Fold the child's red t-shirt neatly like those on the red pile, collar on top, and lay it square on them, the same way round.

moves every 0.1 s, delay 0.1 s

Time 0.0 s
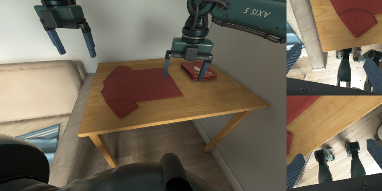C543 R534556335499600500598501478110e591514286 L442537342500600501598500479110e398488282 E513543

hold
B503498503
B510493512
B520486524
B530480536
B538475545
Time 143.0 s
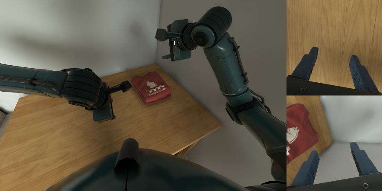C546 R519546362469553579481415549057e584574304 L468586315498590544525543413056e394528289 E494546

R500500500
hold
hold
hold
hold
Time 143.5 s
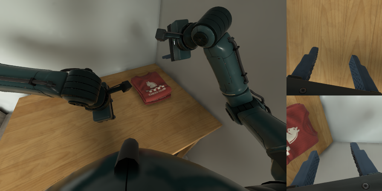C546 R519546362469553579481415549057e584574304 L468586315498590544525543413056e394528289 E494546

done
